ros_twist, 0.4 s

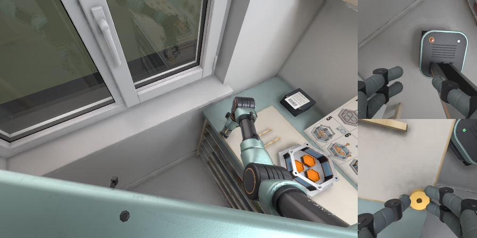R 547 -180 42, 1 0 -100, -79 61 0, 18, tips 0 -17 145, 12 18 147, -12 18 146. L 132 241 106, 0 0 -100, 0 -100 0, 38, tips 0 28 146, 12 -27 147, -12 -27 147. Base. Camera 120 10 826, 51 8 -86, 15 -99 0

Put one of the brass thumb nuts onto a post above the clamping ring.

right_twist: {linear: {x: -0.020, y: -0.066, z: 0.191}, angular: {x: 0.00, y: 0.00, z: 0.09}}
right_gripper: {position: 0.003}
right_thumb: {thumb_x: 0.000, thumb_y: 0.005, thumb_z: -0.002}
right_index: {index_x: 0.000, index_y: -0.006, index_z: -0.001}
right_middle: {middle_x: 0.000, middle_y: -0.006, middle_z: -0.003}
left_twist: {linear: {x: 0.000, y: 0.000, z: 0.000}, angular: {x: 0.00, y: 0.00, z: 0.00}}
left_gripper: {position: 0.038}
left_thumb: {thumb_x: 0.000, thumb_y: 0.000, thumb_z: 0.000}
left_index: {index_x: 0.000, index_y: 0.000, index_z: 0.000}
left_middle: {middle_x: 0.000, middle_y: 0.000, middle_z: 0.000}
cmd_vel: {linear: {x: 0.000, y: 0.000}, angular: {z: 0.000}}
